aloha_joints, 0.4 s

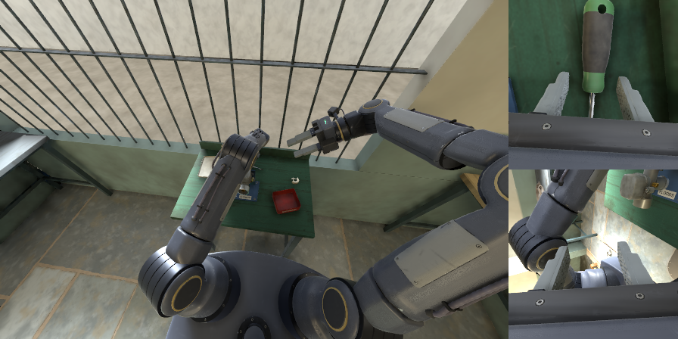R joints 0 23 4 90 38 78 -21, 446 -56 1151, -15 85 -51, 18 -48 -86, 55. L joints -23 79 -32 51 -12 58 97, 649 158 807, 8 37 -93, 98 -21 -1, 55. Torso joints 528. Base. Head 9 52. Camera 48 11 1534, 61 10 -79, 15 -99 0
[-0.394, 1.382, -0.565, 0.895, -0.201, 1.014, 1.701, 0.50, 0.000, 0.395, 0.077, 1.575, 0.668, 1.362, -0.368, 0.50, 0.528, 0.000, 0.000, 0.000, 0.155, 0.907]

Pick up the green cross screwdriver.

[-0.379, 1.402, -0.565, 0.886, -0.202, 0.996, 1.699, 0.14, 0.000, 0.395, 0.077, 1.575, 0.668, 1.362, -0.368, 0.50, 0.528, 0.000, 0.000, 0.000, 0.156, 0.907]
